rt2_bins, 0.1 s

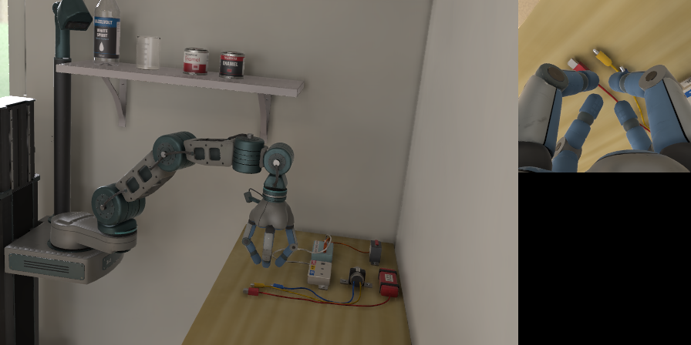R 662 -198 87, -2 1 -100, 100 7 -2, 34, tips 0 -22 158, 20 0 158, 0 31 157, -16 0 157. Base. Camera 801 -1598 678, -12 96 -25, 99 15 9

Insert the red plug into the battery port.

0 126 122 122 127 132 128 201 128 128 128 128 128 128 128 128 128 128 128 128 128 128 128
